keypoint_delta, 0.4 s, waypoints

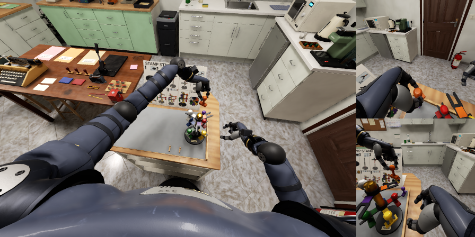R 228 531 263, -54 80 26, 42 -1 91, 26, tips 15 19 124, 15 76 126, 6 44 74, -10 40 66, -21 40 59. L 145 480 450, 28 85 -44, -84 -1 -54, 12, tips 15 -26 124, 15 -63 126, 7 -44 65, -10 -41 58, -21 -41 53. Base. Head 8 57. Camera 716, 0 84 54, 100 0 0

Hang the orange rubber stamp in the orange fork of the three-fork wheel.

R500500500t500499500m500500500l499500499 L589500440451500496437500466t500491498i501509498m500500500r500500500l501500500 B500500500
